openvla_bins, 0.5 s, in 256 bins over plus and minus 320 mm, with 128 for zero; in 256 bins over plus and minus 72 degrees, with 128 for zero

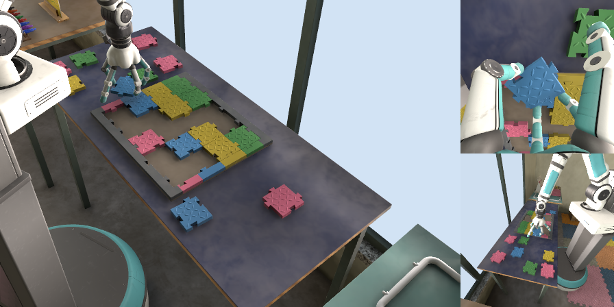R -332 -224 1458, -4 71 70, 97 20 -14, 83, tips 0 -49 147, 106 -34 135, 29 40 146, -29 40 146, -105 -35 136. Base. Camera 938, 3 -71 -70

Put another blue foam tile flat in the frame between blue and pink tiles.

168 161 101 129 83 84 109 128 128 128 128 128 128 128 128 128 128 128 128 128 128 128 128 128 128
